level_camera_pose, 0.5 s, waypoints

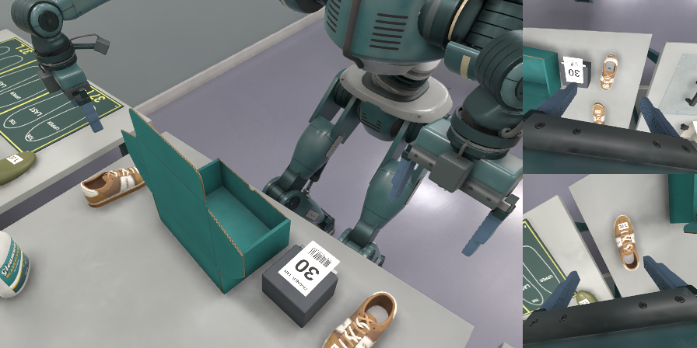R -379 468 650, 5 100 4, 63 0 -78, 108. L 227 389 304, -11 99 -10, 63 0 -78, 104. Base. Camera 666, 0 71 70, 100 0 0
R405617413505600504563500422108 L557597326489599490563500422104 B500500500

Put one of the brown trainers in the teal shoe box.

R411636400507599508564501423088 L544635311499600499563500422087
